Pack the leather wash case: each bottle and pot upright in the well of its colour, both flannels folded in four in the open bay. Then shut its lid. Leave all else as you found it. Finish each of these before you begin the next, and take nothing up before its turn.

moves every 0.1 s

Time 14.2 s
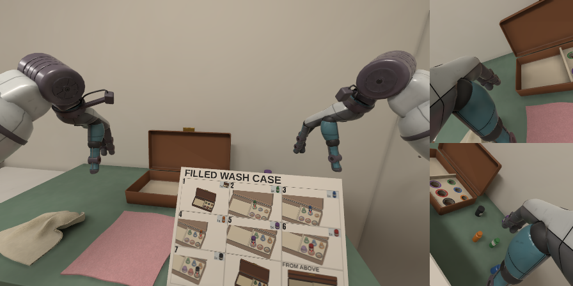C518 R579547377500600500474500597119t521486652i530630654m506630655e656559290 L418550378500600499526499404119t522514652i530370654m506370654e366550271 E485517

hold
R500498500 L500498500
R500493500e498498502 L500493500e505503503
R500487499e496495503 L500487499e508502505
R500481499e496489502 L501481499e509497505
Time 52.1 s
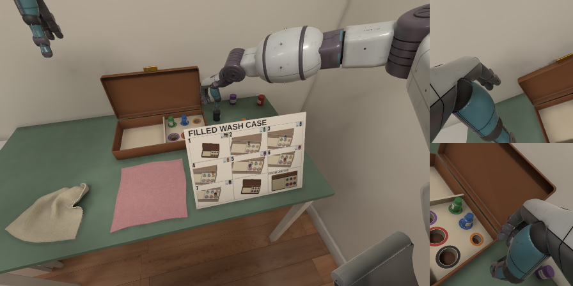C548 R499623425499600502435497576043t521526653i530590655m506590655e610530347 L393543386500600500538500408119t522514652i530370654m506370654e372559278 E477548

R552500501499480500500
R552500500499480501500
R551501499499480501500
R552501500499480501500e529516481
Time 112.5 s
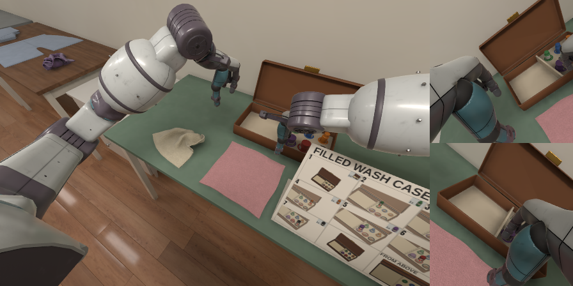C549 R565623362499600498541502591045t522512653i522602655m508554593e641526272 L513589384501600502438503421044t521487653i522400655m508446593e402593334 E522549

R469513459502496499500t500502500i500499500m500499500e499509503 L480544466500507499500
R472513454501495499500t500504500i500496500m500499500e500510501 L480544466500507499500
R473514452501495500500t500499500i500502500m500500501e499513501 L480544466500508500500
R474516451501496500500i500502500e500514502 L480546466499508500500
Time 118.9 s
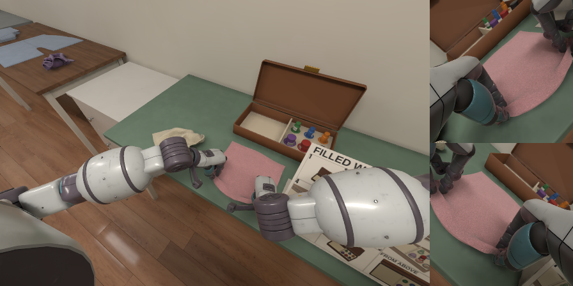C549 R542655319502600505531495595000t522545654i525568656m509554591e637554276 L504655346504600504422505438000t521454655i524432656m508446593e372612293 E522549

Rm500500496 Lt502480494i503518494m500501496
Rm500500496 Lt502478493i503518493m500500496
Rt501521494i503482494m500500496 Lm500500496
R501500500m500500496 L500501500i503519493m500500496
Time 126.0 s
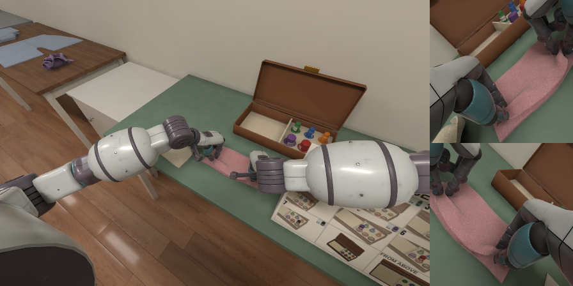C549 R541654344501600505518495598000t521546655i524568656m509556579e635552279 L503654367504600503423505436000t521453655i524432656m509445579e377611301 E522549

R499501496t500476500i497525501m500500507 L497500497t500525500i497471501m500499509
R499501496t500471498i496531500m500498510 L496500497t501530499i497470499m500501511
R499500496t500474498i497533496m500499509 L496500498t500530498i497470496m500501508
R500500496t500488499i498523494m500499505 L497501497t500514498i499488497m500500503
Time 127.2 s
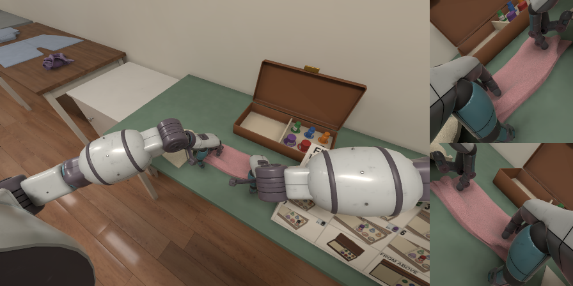C549 R540654339501600505518495598043t521514653i521602654m509555593e636553277 L499654363504600503423505436043t522485654i522399655m509446593e372608298 E522549

R499500496 L496500498
R499500496 L497500497
R500500496 L497500497
R500500495 L497500497
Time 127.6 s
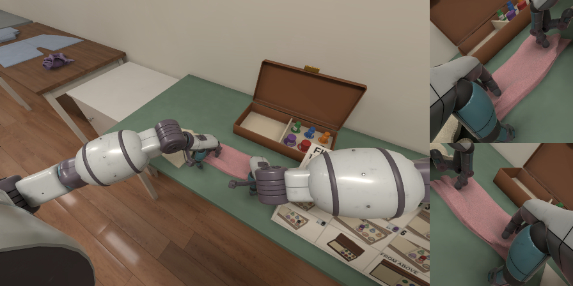C549 R540654337501600505518495598043t521514653i521602654m509555593e636553277 L498654362504600503423505436043t522485654i522399655m509446593e371607297 E522549

R499500495 L497500497
R499500496 L497501497
R499500498
hold
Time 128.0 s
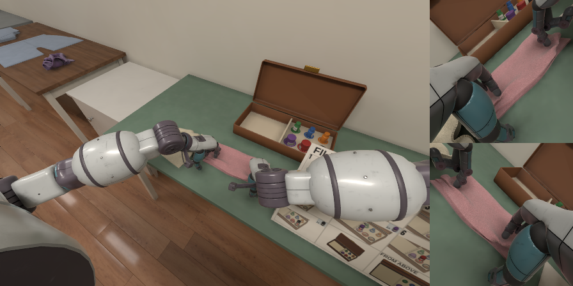C549 R539654336501600505518495598043t521514653i521602654m509555593e637554277 L496654361505600503423505436043t522485654i522399655m509446593e369606296 E522549

L500500500
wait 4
L499500499
hold
hold
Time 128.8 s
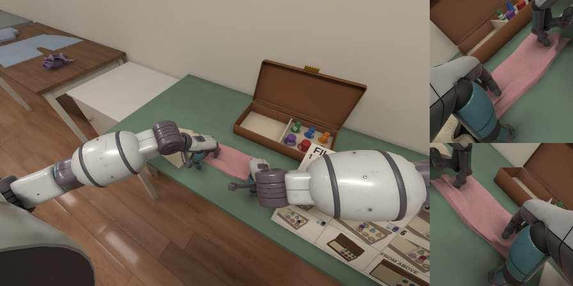C549 R539654336501600505518495598043t521514653i521602654m509555593e637554277 L496654361504600503423505436043t522485654i522399655m509446593e369606296 E522549

hold
R500489500e502490500 L500488500t500502500i500498500
R500476500e504482499 L501477500t500505500i500495500
R501460500e506472497 L506467500500501500500t500508500i500492500
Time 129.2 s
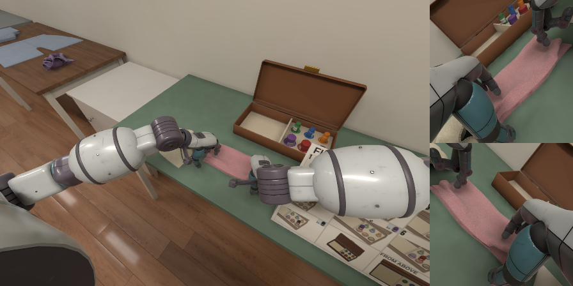C549 R540648336501600505518495598043t521514653i522602654m509555593e637550277 L497648361504600503423505436048t522489654i522395655m509446593e369605297 E522549

R501455497e507469496 L510470498500504500500t500510500i500490500
R502454499e508468495 L512477499501510500500
R502460499e508473494 L511489499502516501500
R503462498e506474493 L511496500502519500500
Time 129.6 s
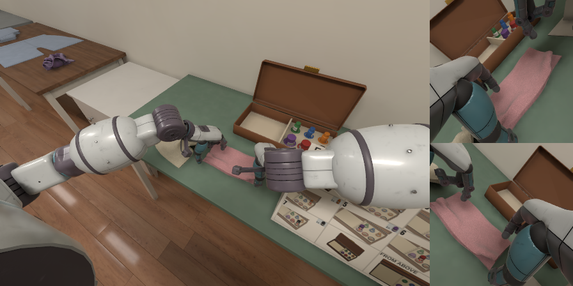C549 R540632335501600505518495598043t521514653i522602654m509555593e640539275 L500641361504600504416506446060t522497654i522387655m509446593e370602303 E522549

R503461498e507472492 L512497500502520500500
R503461498e506471492 L512498499502520500500
R504462498e507474490 L514499498502520500500
R504460498e505472490 L515499498502520500500
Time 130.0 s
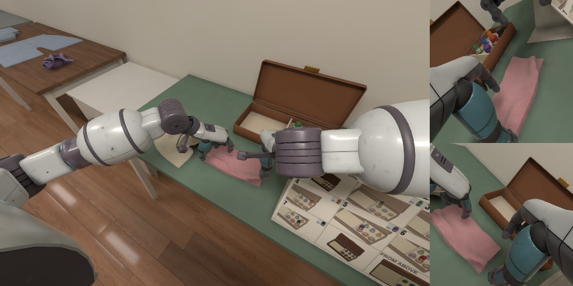C549 R542614334501600505518494598043t521514653i522602654m509555593e643528271 L506640360506600506403507476061t522497654i522387655m509446593e373600308 E522549

R504460498e505472489 L516499499502520500500
R503462497e506473488 L515500499502520500500
R503461498e506473487 L515499499502520500500
R503461498e505473487 L515500498503520500500
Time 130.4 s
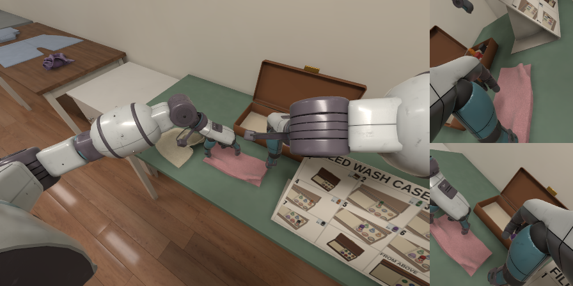C549 R543598333501600506518494598043t521514653i522602654m509555593e644517266 L513640359508599508400507504061t522497654i522387655m509446593e379600314 E522549

R504461498e505475486 L516501498502520500500
R504461498e504477486 L515500499502520500500
R503461498e504477486 L516499499502520500500
R503463497e503478486 L515500498502519500500
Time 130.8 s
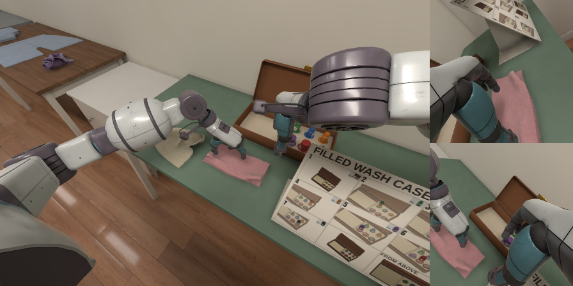C549 R544582332501600505518495598043t521514653i522602654m509555593e645507261 L519639358511599509406507532061t522497654i522387655m509446593e387601320 E522549

R503464498e503479486 L515500498502518500500
R503469499e502482487 L512498500502515501500e514498508
R502480499e501489491 L508501499501511501500e515503509
R501490499 L505500500
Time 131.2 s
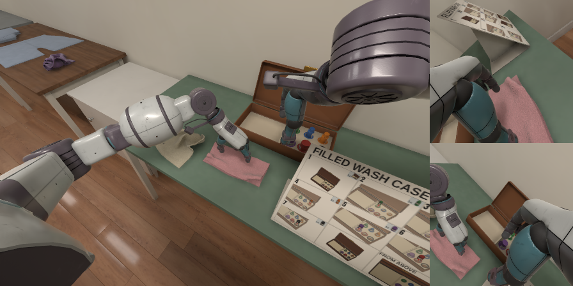C549 R546572332501600505518495598043t521514653i522602654m509555593e646501256 L523640358512599509413506550061t522497654i522387655m509446593e395602324 E522549

L502501500500502500500
R500498501500499500500
L499500500
hold
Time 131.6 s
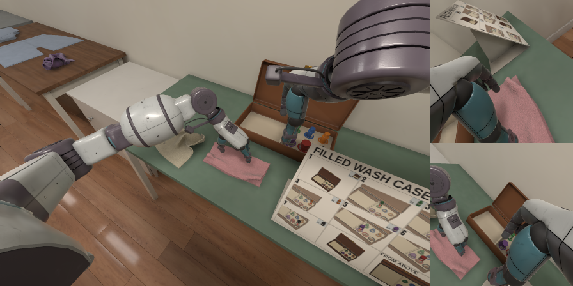C549 R546571332501600505517495598043t521514653i522602654m509555593e646500255 L524639358512599509414506550061t522497654i522387655m509446593e396603325 E522549

hold
L502511499500499501500t500502500i500498500
L505522498500498501500
L506528498500497500500
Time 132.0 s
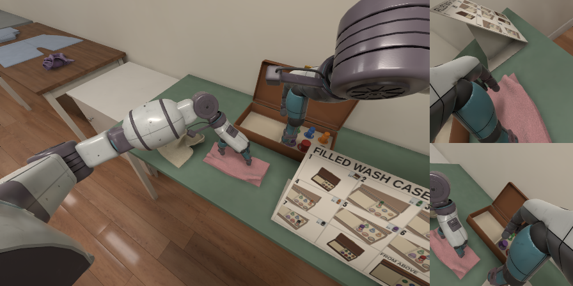C549 R546571332501600505517495598043t521514653i522602654m509555593e646501255 L524644358511599509413505549063t522499654i522385655m509446593e397604324 E522549

L505526498
L502524499
L501521499
L500513500
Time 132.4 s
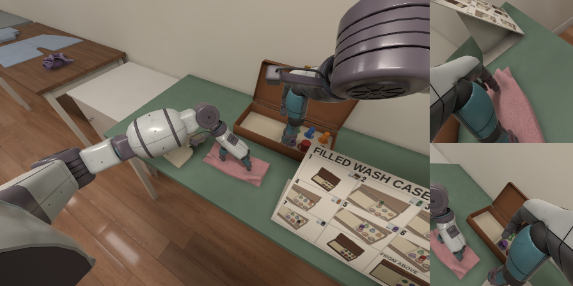C549 R546571332501600505517495598043t521514653i522602654m509555593e646501255 L526654357512599509412506548064t521500654i522385655m509446593e398608321 E522549

hold
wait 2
Lt500498500i500502500
Lt500496500i500503500
Li500503500
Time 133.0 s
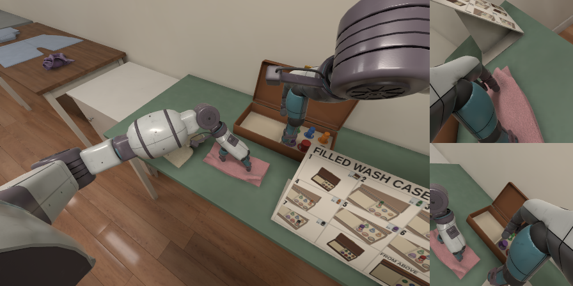C549 R546571332501600505517495598043t521514653i522602654m509555593e646501255 L526654357511599510412505548062t521499653i522387655m509446593e398609321 E522549

R500500500 Lt500496500i500503500
Lt500496500i500503500
L500501500t500496500i499503500
Lt500495500i499503500
Li500503500
Lt501495500i501503500
L500502500t501495500i501503500
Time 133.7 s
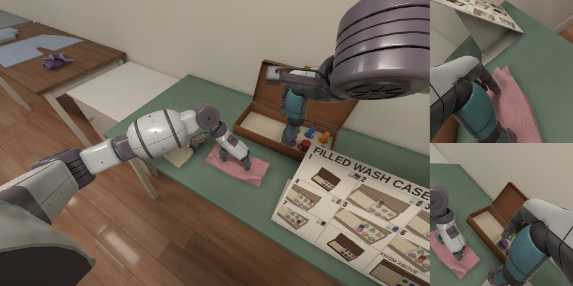C549 R546571332501600505517495598043t521514653i522602654m509555593e646501255 L525654357511599510412505548052t521492653i522394655m509446593e398609321 E522549

L501503500t501495500i500503500
Lt501495500i500504500
L501503500t501494500
Li500504499
Lt501494500i500504499
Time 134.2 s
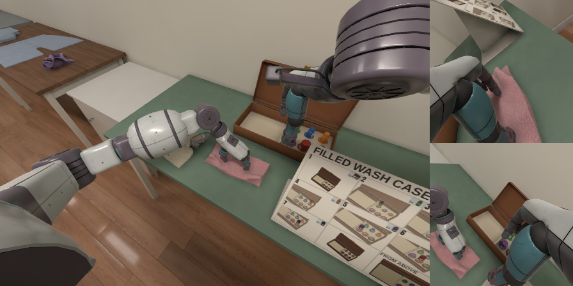C549 R546571332501600505517495598043t521514653i522602654m509555593e646501256 L526655358511599510412505548047t521490653i522399654m509446593e398609321 E522549

L500503500t501494500i500505500
Lt501494500i500505500
Lt501494500i500505500
L501504500t501494500i500505500
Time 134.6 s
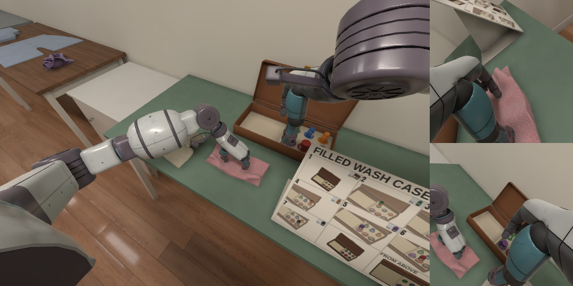C549 R546571332501600505517495598043t521514653i522602654m509555593e646501256 L525655358511599510412505548041t520486653i522405654m509446593e398609321 E522549

Li500504500
Lt501494500i500504500
Li500504500
Lt502494500i501504500
Li501504500
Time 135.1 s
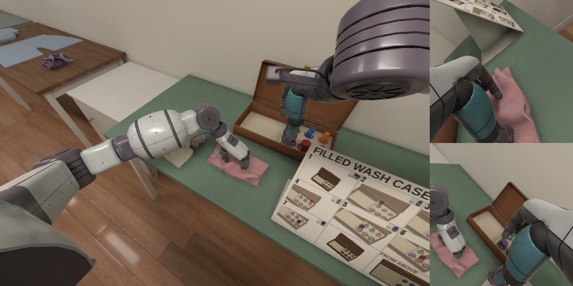C549 R546571332501600505517495598043t521514653i522602654m509555593e646501256 L526655358511599510412505548036t520484653i522409654m509446593e398609321 E522549

Lt502494500i501504500
Li500504500
Lt502495501i500504500
Lt502495501i500504500
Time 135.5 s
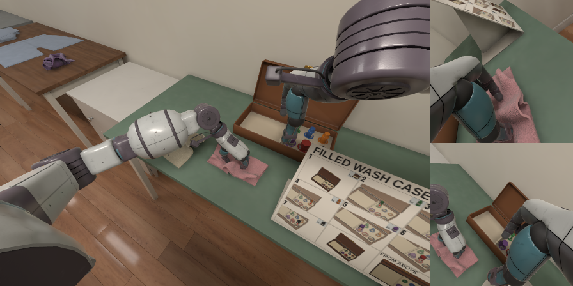C549 R546571332501600505517495598043t521514653i522602654m509555593e646501256 L526655358511599510412505548031t520481653i522413655m509446593e398609321 E522549

Lt502494500i501504500
Lt502494500i501504500
Lt501494500i500504500
Lt501494500i500504500
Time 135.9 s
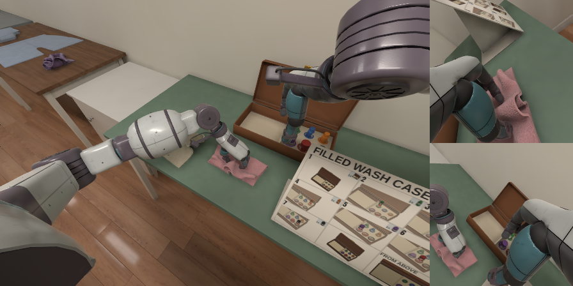C549 R546571332501600505517495598043t521514653i522602654m509555593e646501256 L526655358511599510412505548027t520478653i523417655m509446593e398609321 E522549

Lt501494500i500505500
Lt502494500i501505500
Lt502494500i501505500
Lt502494500i501505500
